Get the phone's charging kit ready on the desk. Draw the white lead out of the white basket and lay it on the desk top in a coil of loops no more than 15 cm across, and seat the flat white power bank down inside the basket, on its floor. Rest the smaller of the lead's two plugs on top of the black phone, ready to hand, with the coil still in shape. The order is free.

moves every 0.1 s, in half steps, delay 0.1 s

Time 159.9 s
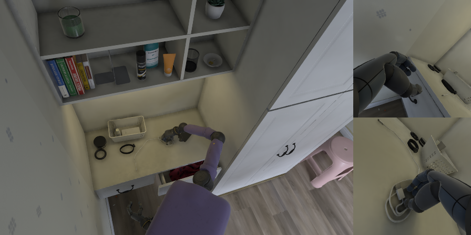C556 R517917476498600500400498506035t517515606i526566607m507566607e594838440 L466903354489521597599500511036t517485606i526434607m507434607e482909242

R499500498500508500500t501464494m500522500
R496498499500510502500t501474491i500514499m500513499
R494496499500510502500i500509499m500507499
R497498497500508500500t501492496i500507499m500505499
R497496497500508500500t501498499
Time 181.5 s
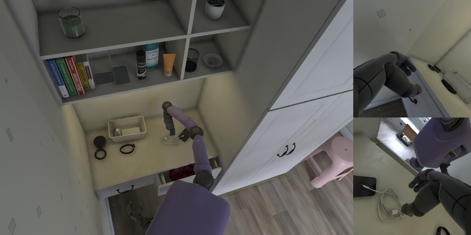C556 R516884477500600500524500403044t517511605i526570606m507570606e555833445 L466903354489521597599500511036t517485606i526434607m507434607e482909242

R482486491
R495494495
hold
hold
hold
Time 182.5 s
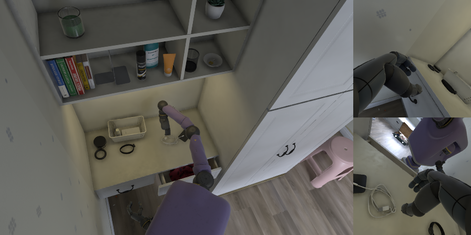C556 R512882476500600500522500402044t517511605i526570606m507570606e553832445 L466903354489521597599500511036t517485606i526434607m507434607e482909242

done
